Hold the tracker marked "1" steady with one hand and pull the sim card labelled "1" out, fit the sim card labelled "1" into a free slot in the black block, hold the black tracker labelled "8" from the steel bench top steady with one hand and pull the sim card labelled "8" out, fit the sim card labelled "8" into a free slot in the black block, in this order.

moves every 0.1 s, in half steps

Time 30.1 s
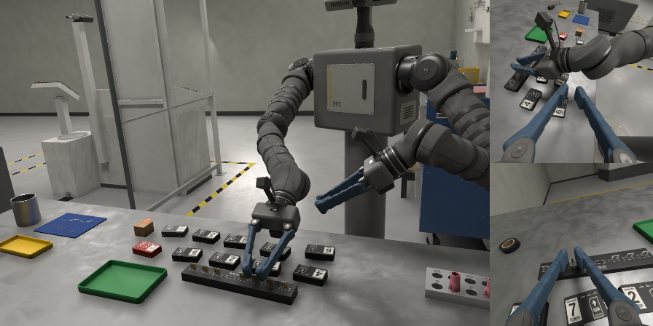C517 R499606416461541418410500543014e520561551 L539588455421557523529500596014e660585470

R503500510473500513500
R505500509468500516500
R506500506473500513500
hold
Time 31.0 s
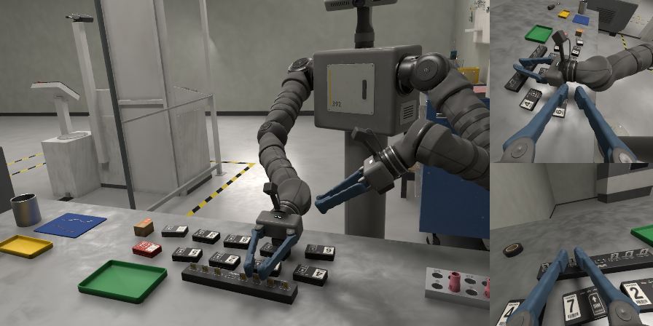C517 R500606418458523412410500543014e520569555 L539588455421557523529500596014e660585470

R502506503489500504500
R504510502489500504500
R504512502
R503508501497500502500
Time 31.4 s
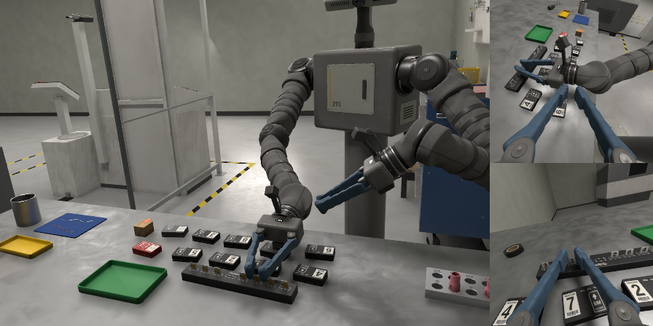C517 R500607418458518411410500543014e521572556 L539588455421557523529500596014e660585469

hold
hold
hold
hold
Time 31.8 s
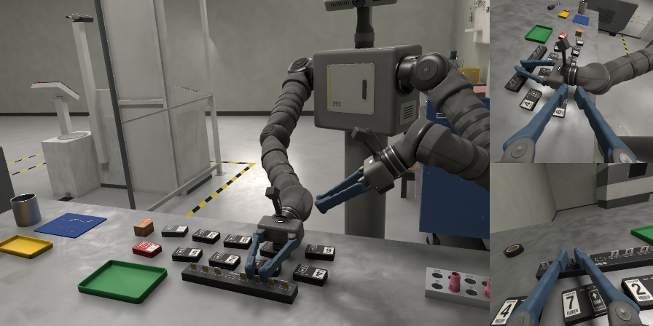C517 R500607418458517411410500543014e522572556 L539588455421557523529500596014e660585469

R500500500500500500500
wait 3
R500500500500500500510
R500500500500500500503
R501500502
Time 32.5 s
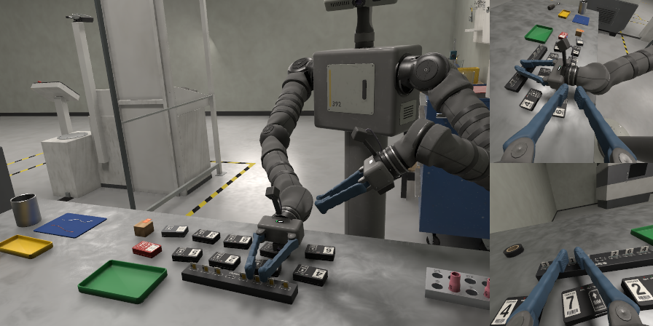C517 R500607418458517411410500543014e522572556 L539588455421557523529500596014e660585470

R504500507
R507494512
R508482518
R509472523501500495500
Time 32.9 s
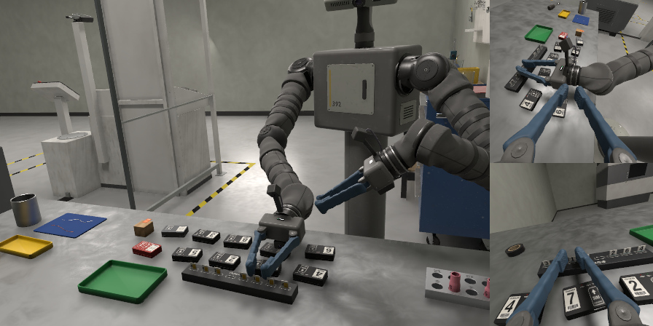C517 R501606420458517411410500543017e519573558 L539588455421557523529500596014e660585470

R508468526503502482500
R507468528505506465540
R507470535507510448540
R504470544506514434540 L498502501500500500492
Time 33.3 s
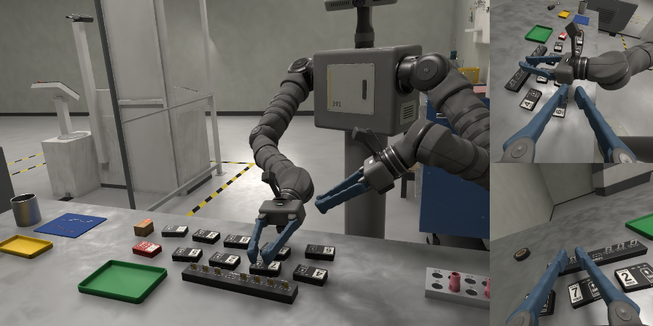C517 R502601425459528413413516546017e513573562 L539588455421557523529500596014e660585470

R500474556503520422540 L489504502500502500500
R497476566502528411538 L480508502500504500500
R493482576500538403500 L470510504500506500500
R490486582498548397500 L464514505500508500500
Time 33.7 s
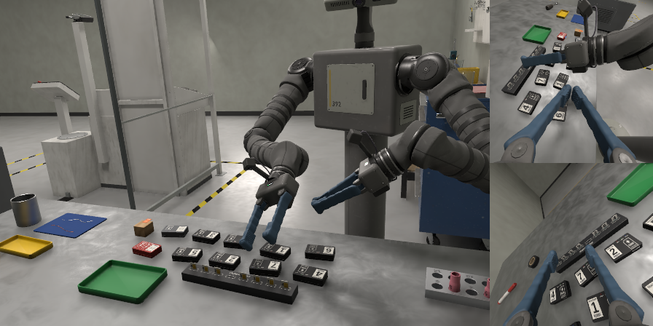C517 R502597435464546419437552558060e508576568 L536589455422557525531500595002e658585469

R484492588497558395500 L456516504500510500500
R481496594498566393500 L448520507500510500500
R478502598498576393500 L442522508500512500500
R476506599501584393500 L441524509500512500500
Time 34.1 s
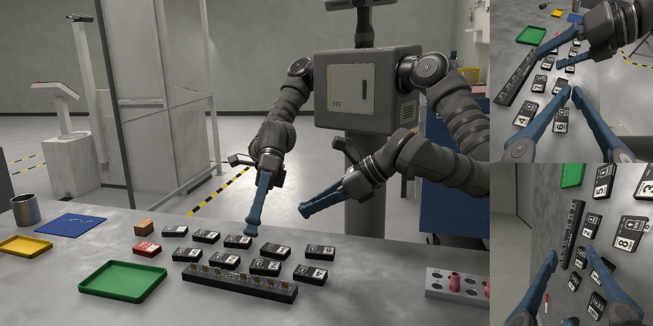C517 R499596449470565430497573568060e511584572 L528592456423557530536500593002e651585468

R475510600503590397500 L436524509500512500500
R474514598505596400500 L435524507500512500500
R474518598509600407500e563516477 L433524508500514500500
R475522593513602414500e540502477 L433524508500514500500
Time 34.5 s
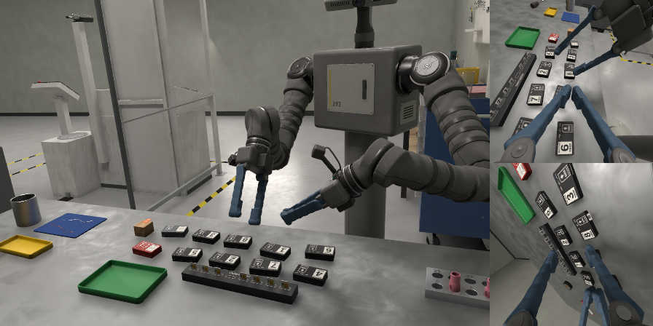C517 R495598464478580444564555553060e522590570 L518596457426557536543500590002e640585467

R477524587515602422500e509488483 L433526508499514498500
R479526579520600431500e484478488 L436524509499512498500
R481526571522596439500e471470489 L438524508498512501500
R484524560526592448500e465464488 L444522507498512501500
